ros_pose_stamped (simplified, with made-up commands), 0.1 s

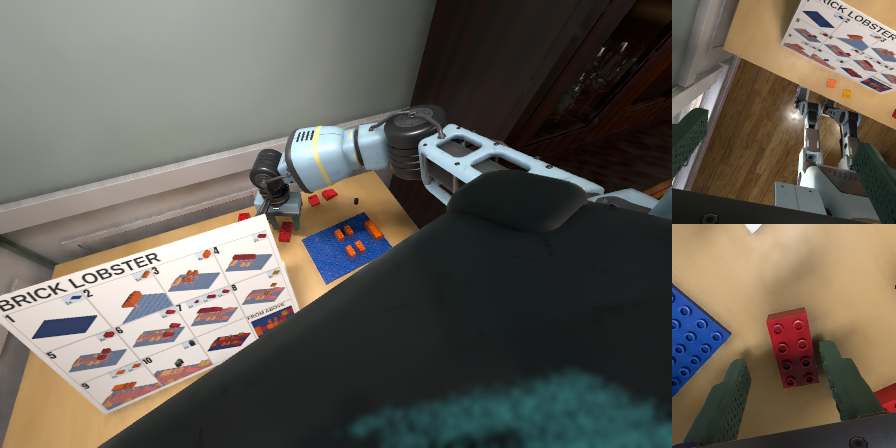R 564 -155 48, -1 -1 -100, 63 78 -1, 53. L 372 333 633, 0 0 -100, 0 -100 0, 110. Base. Head -35 54. Camera 151 -41 611, 48 -34 -81, -58 -82 0
right_pose: {position: {x: 0.5637, y: -0.1548, z: 0.0477}, orientation: {x: -0.333, y: -0.943, z: 0.005, w: 0.005}}
right_gripper: {position: 0.0533}
left_pose: {position: {x: 0.3717, y: 0.3332, z: 0.6328}, orientation: {x: 1.000, y: 0.000, z: 0.001, w: 0.000}}
left_gripper: {position: 0.1100}
base: {forward: 0.0000, left: 0.0000, turn_left: 0.000}
head: {pan: -0.613, tilt: 0.942}

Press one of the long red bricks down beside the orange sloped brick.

right_pose: {position: {x: 0.5699, y: -0.1515, z: 0.0450}, orientation: {x: -0.344, y: -0.939, z: 0.002, w: 0.000}}
left_pose: {position: {x: 0.3711, y: 0.3324, z: 0.6332}, orientation: {x: 1.000, y: 0.000, z: 0.001, w: 0.000}}
base: {forward: -0.0002, left: -0.0002, turn_left: 0.000}
